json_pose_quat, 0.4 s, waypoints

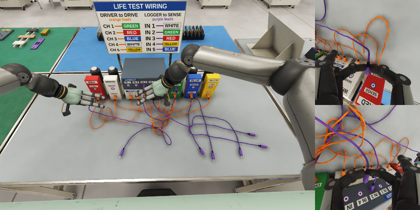R 584 10 132, 12 45 -88, -29 87 40, 5, tips 0 -13 129, 23 78 145, 0 9 130, -23 78 145. L 583 328 109, 25 -43 -87, 18 90 -39, 6, tips 0 14 129, 23 -78 145, 0 -10 131, -23 -78 145. Base. Head -2 53. Camera 128 0 694, 60 -2 -80, -3 -100 0
{"right": {"position": [0.584, 0.010, 0.132], "rotation": [0.093, -0.128, 0.962, 0.223], "gripper": 0.005, "thumb": [0.000, -0.013, 0.129], "index": [0.023, 0.078, 0.145], "middle": [0.000, 0.009, 0.130], "ring": [-0.023, 0.078, 0.145]}, "left": {"position": [0.583, 0.328, 0.109], "rotation": [0.143, 0.062, 0.965, -0.213], "gripper": 0.006, "thumb": [0.000, 0.014, 0.129], "index": [0.023, -0.078, 0.145], "middle": [0.000, -0.010, 0.131], "ring": [-0.023, -0.078, 0.145]}, "base": [0.000, 0.000, 0.000], "head": [-0.033, 0.927]}

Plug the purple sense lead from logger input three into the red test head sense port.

{"right": {"position": [0.625, 0.014, 0.125], "rotation": [0.103, -0.100, 0.964, 0.225], "gripper": 0.000, "thumb": [0.000, -0.001, 0.121], "index": [0.023, 0.076, 0.146], "middle": [0.000, -0.012, 0.115], "ring": [-0.023, 0.076, 0.146]}, "left": {"position": [0.631, 0.334, 0.098], "rotation": [0.160, 0.002, 0.965, -0.207], "gripper": 0.000, "thumb": [0.000, -0.002, 0.118], "middle": [0.000, 0.015, 0.113]}}
